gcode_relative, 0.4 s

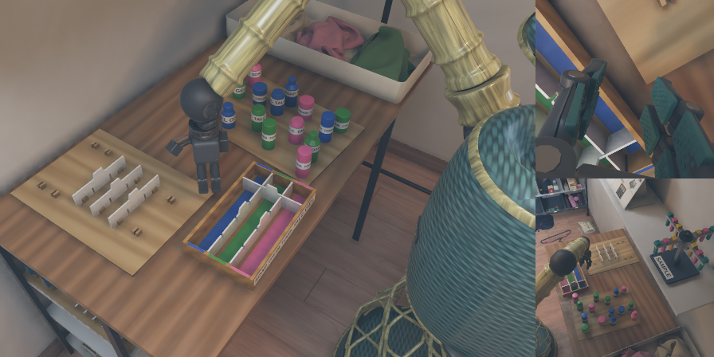R 684 -22 904, 0 0 -100, 43 -90 0, 46. Camera 362 663 1726, 17 -65 -74, -96 -29 3

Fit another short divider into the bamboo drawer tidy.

G91 G1 X56.1 Y21.7 Z-1.6 A0.0 B0.1 C15.9 S46.0
